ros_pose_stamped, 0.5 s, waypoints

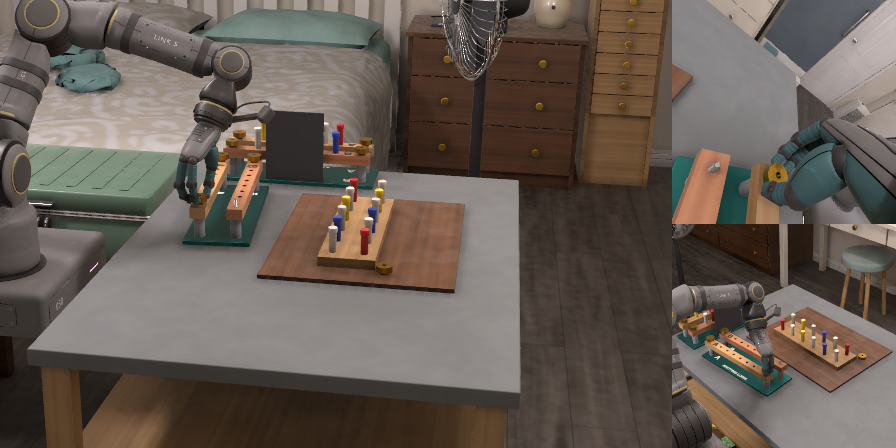R 374 86 81, 1 0 -100, -43 -90 -1, 18, tips 12 23 104, 18 52 105, 3 54 106. Base. Camera 835 -1588 662, -13 93 -34, 99 15 2
pose: {position: {x: 0.3739, y: 0.0863, z: 0.0810}, orientation: {x: -0.976, y: 0.219, z: -0.002, w: 0.003}}
gripper: {position: 0.0176}
thumb: {thumb_x: 0.0123, thumb_y: 0.0229, thumb_z: 0.1043}
index: {index_x: 0.0184, index_y: 0.0525, index_z: 0.1050}
middle: {middle_x: 0.0031, middle_y: 0.0537, middle_z: 0.1056}
base: {forward: 0.0000, left: 0.0000, turn_left: 0.000}

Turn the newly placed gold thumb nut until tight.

pose: {position: {x: 0.3728, y: 0.0866, z: 0.0825}, orientation: {x: -0.999, y: -0.045, z: -0.002, w: 0.001}}
gripper: {position: 0.0195}
thumb: {thumb_x: 0.0123, thumb_y: 0.0218, thumb_z: 0.1043}
index: {index_x: 0.0183, index_y: 0.0535, index_z: 0.1050}
middle: {middle_x: 0.0033, middle_y: 0.0547, middle_z: 0.1056}
base: {forward: 0.0000, left: 0.0001, turn_left: 0.000}
